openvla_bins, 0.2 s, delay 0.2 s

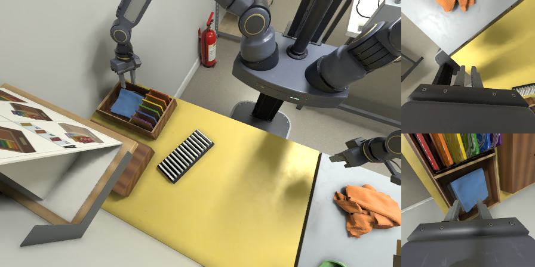R -328 -230 854, -17 64 75, -61 52 -59, 41. L 473 84 655, -10 26 96, -92 34 -19, 14. Base. Camera 801, -4 -42 -91

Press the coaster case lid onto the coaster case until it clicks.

128 130 117 126 145 145 120 128 128 128 128 128 128 32 128 128 128
